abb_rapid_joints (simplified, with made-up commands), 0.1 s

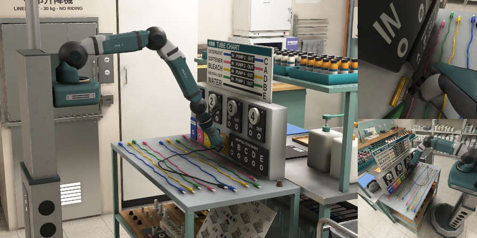R joints 4 74 79 3 106, 710 -15 61, 52 55 -66, 0 -77 -64, 0, tips 16 40 124, 16 57 127, 7 44 70. Torso joints 880. Camera -390 -2022 707, 40 89 -22, 91 -41 0
MoveAbsJ [3.8,73.9,78.6,3.2,105.7], v10, fine, tool0;
g_MoveTo 0.0;
Set_thumb [16.2,39.9,123.8];
Set_index [15.7,56.9,126.9];
Set_middle [6.6,43.7,70.1];
Set_torso [879.8];

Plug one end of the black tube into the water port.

MoveAbsJ [3.2,74.7,77.6,3.6,106.0], v40, fine, tool0;
Set_thumb [15.7,47.1,121.5];
Set_index [17.7,46.2,123.9];
Set_middle [6.6,43.7,69.7];
